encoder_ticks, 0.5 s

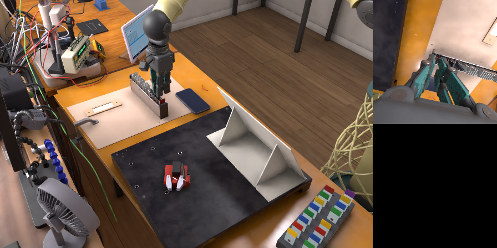R joints 151 62 3 102 -69 -59 18, 633 -610 127, 0 0 -100, -5 -100 0, 11. Torso joints 604. Base. Camera 1157 195 824, -46 -59 -67, -78 62 -1
3764,2754,2083,3212,1261,1381,2248,11,604,0,0,2048

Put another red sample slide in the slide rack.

3761,2685,2130,3246,1310,1376,2366,11,605,0,0,2048
